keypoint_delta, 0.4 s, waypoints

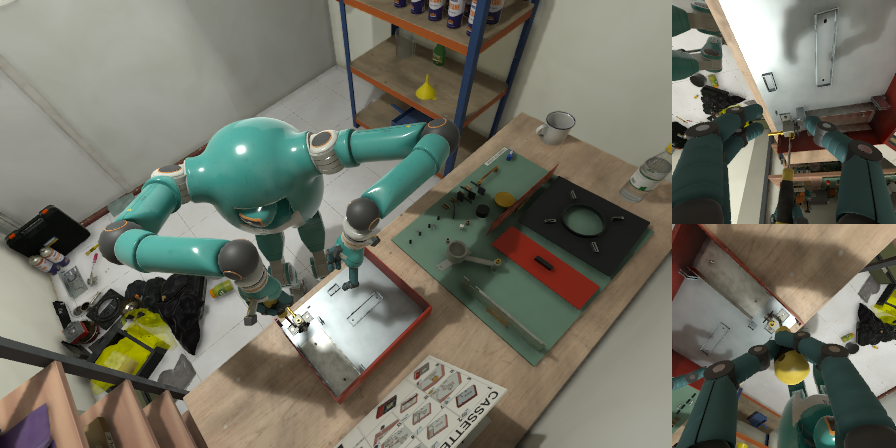R -249 766 280, -1 100 -3, -100 -1 5, 7, tips 0 -12 143, 12 -2 142, -12 25 147. L -98 829 380, -32 93 -17, 44 -1 -90, 46, tips 0 32 145, 12 -31 147, -12 -31 146. Base. Camera 972, -11 83 54, 99 13 0

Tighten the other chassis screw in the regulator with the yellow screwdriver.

R501500500493500502507500497t500523488i500509504m500456476 L500500500498501504502500496t500500500i500500500m500500500 B500500500
